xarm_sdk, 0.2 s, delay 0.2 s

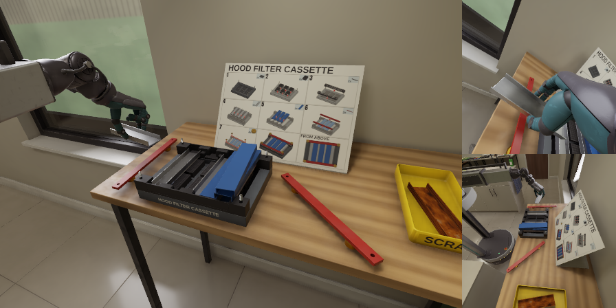R 818 -130 125, 1 0 -100, 88 -48 1, 39, tips 15 18 122, 24 72 123, 6 72 122, -8 28 65, -17 31 57. Base. Camera 173 -515 425, 85 13 -50, 12 -99 -6
arm.set_servo_cartesian([818.3, -129.6, 125.4, 179.4, -0.3, 61.6])
arm.set_gripper_position(359)
arm.move_thumb(15.0, 18.0, 121.7)
arm.move_index(24.0, 72.2, 122.9)
arm.move_middle(5.9, 72.4, 122.5)
arm.move_ring(-7.7, 28.2, 65.2)
arm.move_little(-16.6, 31.0, 56.8)
base.move(0.0, 0.0, 0.0)

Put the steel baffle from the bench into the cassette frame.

arm.set_servo_cartesian([774.2, -235.1, 126.6, 179.5, 0.0, 21.0])
arm.set_gripper_position(222)
arm.move_thumb(16.0, 32.5, 118.7)
arm.move_index(23.3, 64.5, 121.8)
arm.move_middle(5.5, 64.7, 120.4)
arm.move_ring(-7.8, 28.2, 63.9)
arm.move_little(-15.8, 30.2, 57.8)
